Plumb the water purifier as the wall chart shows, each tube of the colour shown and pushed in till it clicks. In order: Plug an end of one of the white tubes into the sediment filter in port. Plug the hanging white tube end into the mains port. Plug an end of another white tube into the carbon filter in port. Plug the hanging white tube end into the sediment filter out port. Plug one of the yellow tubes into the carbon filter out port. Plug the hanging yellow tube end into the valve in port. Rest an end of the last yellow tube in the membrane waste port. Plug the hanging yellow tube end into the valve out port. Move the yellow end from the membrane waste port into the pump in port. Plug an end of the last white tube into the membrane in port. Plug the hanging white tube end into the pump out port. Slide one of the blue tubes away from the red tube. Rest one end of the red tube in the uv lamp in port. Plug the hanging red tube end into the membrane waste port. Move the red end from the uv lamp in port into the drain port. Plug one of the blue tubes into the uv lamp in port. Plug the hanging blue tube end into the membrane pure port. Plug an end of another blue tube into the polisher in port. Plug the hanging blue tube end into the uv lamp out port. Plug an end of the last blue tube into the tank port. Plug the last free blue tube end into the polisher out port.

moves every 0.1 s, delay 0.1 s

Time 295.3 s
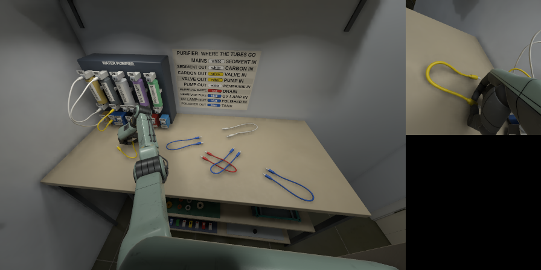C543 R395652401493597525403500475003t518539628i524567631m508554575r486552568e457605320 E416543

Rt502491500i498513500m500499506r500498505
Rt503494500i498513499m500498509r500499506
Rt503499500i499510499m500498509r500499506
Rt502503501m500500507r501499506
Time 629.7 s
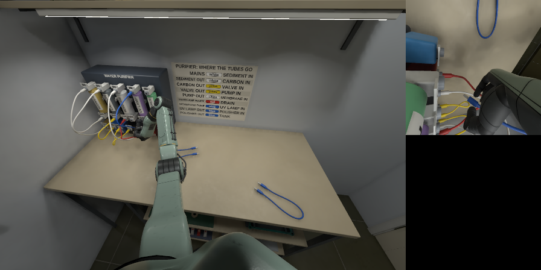C543 R405631409411530534503579439013t522533629i523579631m508552589r486548580e472613325 E446543

Ri501495500
Ri501495500
Rt500501500i501495500
Rt500502500i500495500
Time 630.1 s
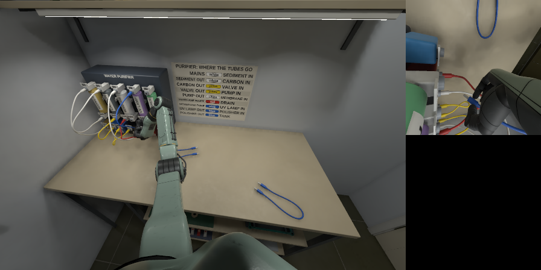C543 R405631409411530534503579439007t522537629i524573631m508552589r486548580e472613325 E446543

Rt500503500i500495500
Rt500503500i500495500
Rt501503498i501495498
Rt502514492i503486491m500500497r500501497
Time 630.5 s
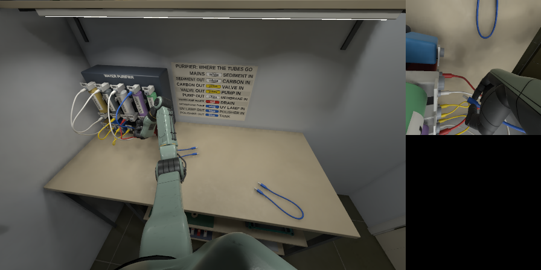C543 R405631409411530534503579439003t522539629i524568631m508552589r486548580e472613325 E446543

Rt503524486i505478484m500500496r500500496
Rt504526485i506477483m500500496
Rt505527485i506475483m500500496r500500497
Rt505526486m500500496r500500497
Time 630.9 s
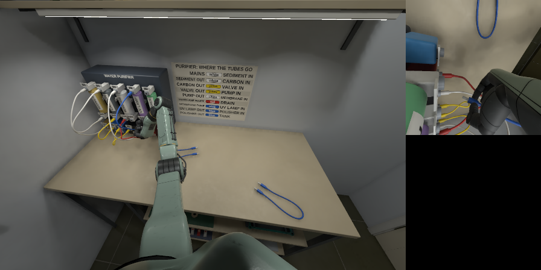C543 R405631409411530534503579439000t521542627i525567630m508552584r486548575e472613325 E446543

Rm500500496r500501497
Rm500500496r500501497
hold
Rt506526485i506475482m500500496r500501497
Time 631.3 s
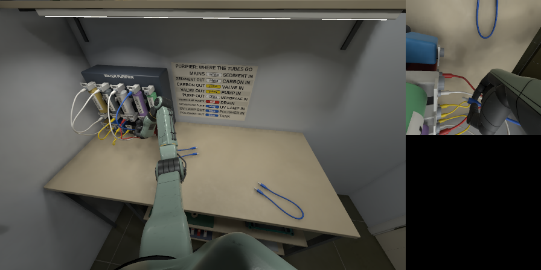C543 R405631409411530534503579439000t520542627i525566630m508552580r486549572e472613325 E446543

hold
Rm500501498r500501497
hold
hold
R495500501504500500500
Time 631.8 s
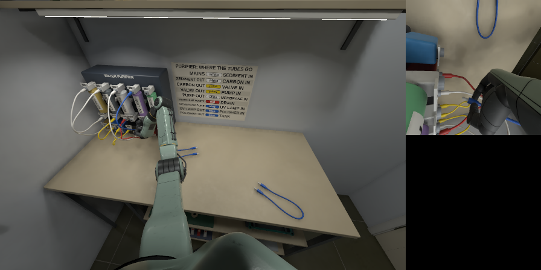C543 R405631409411530534503579439000t520542627i525566630m508553576r486551568e472613325 E446543

R489501503509500499500
R479502505515500498500
R471502506521500497500
R467503507524501497500
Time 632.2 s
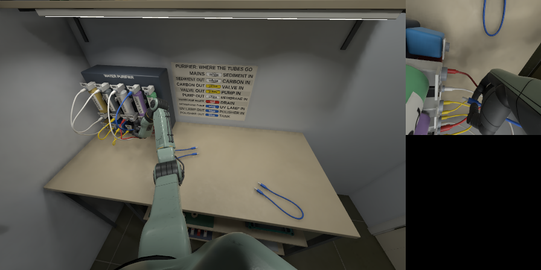C543 R400632411411526537504586450000t520542627i525566630m508553576r486551568e469616323 E446543

R466502507525501497500t506527484i506474481m500501499r500501500
R471501508522501497500
R477501509518501498500
R486501510511501499500
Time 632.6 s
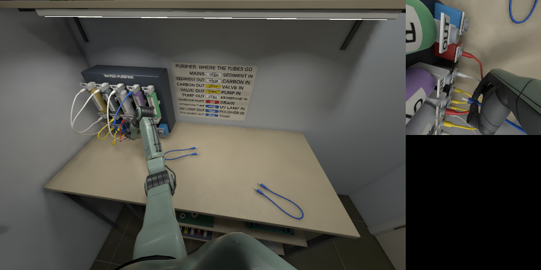C543 R387632415412517545509598482000t520542627i525566630m508554576r486551568e461623316 E446543

R495501508505501500500
hold
R500500501
hold
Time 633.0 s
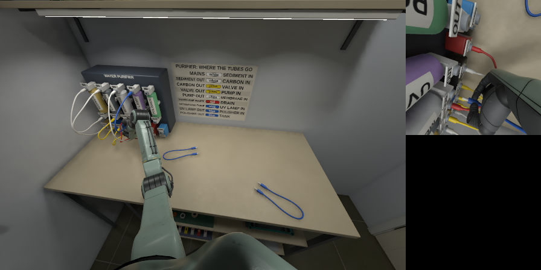C543 R384632418413513547510599492000t520542627i525567630m508554575r486552568e459623315 E446543

hold
hold
hold
hold
R500500503499501504500
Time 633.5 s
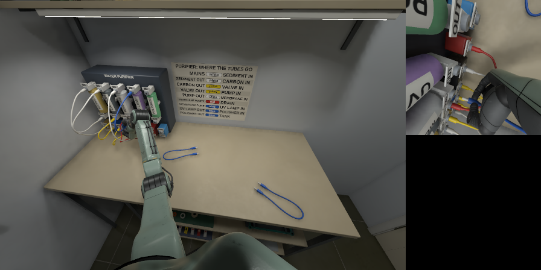C543 R384632418413513547510599492000t520542627i525567630m508554575r486552568e459623315 E446543

R501500505498502508500
R501500507496502512500
R501500509496502514500
R502499509497502511500
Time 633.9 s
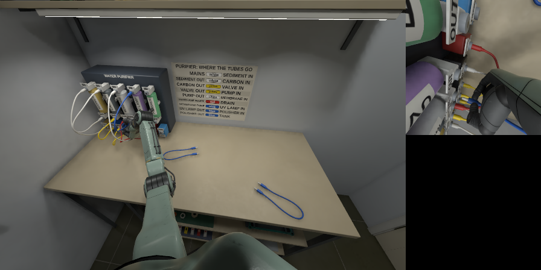C543 R384632421413503549496599487000t520542627i525567630m508554575r486552568e461623315 E446543

R502500508498502506500
R501499507
R500500505
R500500503
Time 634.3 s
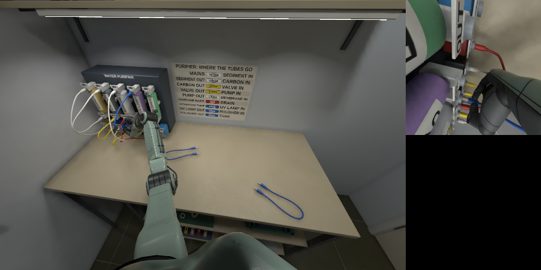C543 R385631424414497551488598485000t520542627i525566630m508554575r486552568e463622317 E446543

hold
hold
hold
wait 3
R501501500501501500500
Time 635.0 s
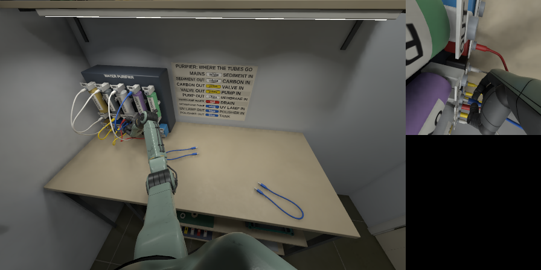C543 R385631425414497551488598485000t520542627i525566630m508554575r486552568e463621318 E446543

R503501499502501500500
R503501499502502499500
R503501500502502499500
R503501502
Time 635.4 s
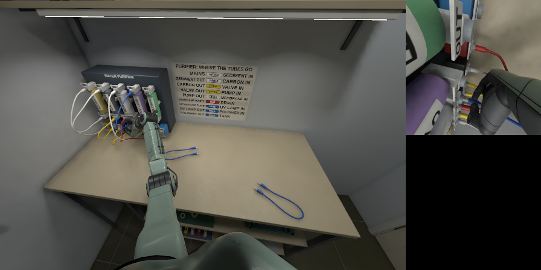C543 R385632424415497553489599487000t520542627i525566631m508554575r486552568e464623316 E446543

R503500505
R503500506
R504499507
R504498510
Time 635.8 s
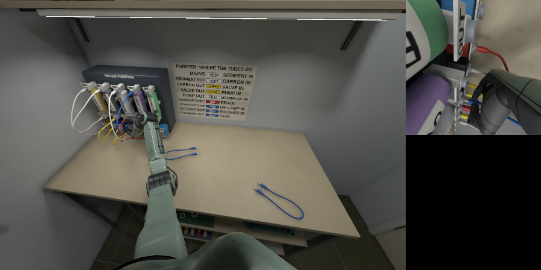C543 R386632425415497553489599488000t519542627i525566631m508554575r486552568e464623317 E446543

R503497513
R503496515
R504495518
R503494516
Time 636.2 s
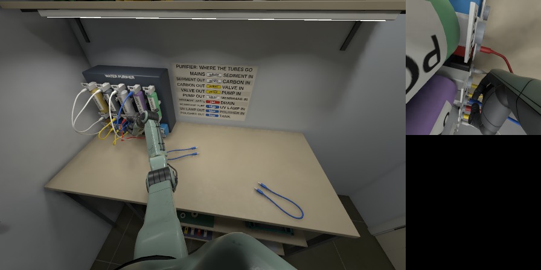C543 R386631430415497553489599487000t517543626i525567630m508554575r486552568e464618321 E446543

R503491512
R502491511
R503491512
hold
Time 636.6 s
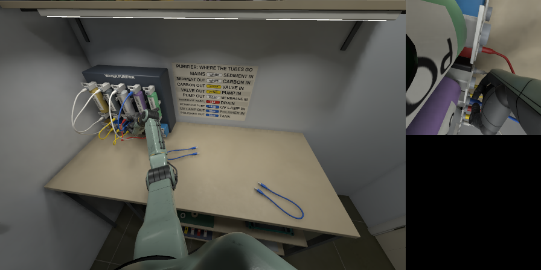C543 R387631430415498553489598486000t517543626i525567630m508554575r486552568e464618321 E446543

R502492511
hold
R501494507
R500497503
R499499500
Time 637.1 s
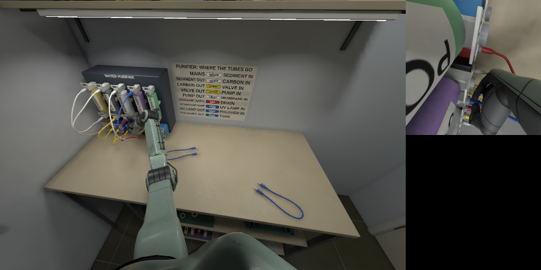C543 R386631429415497553489599487000t517543626i525567630m508554575r486552568e464619320 E446543

R499501497
R499501497
R498501497t508527484i506473481
hold
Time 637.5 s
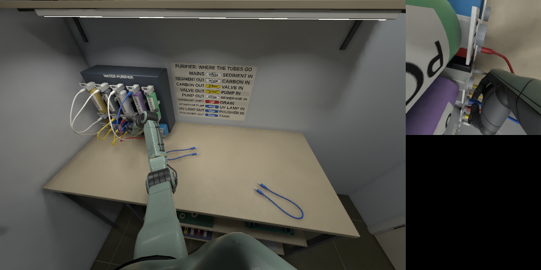C543 R386631428415497553489599488000t518542627i525567630m508554575r486552568e463621318 E446543

hold
R500500499 B500500500
hold
R499499499
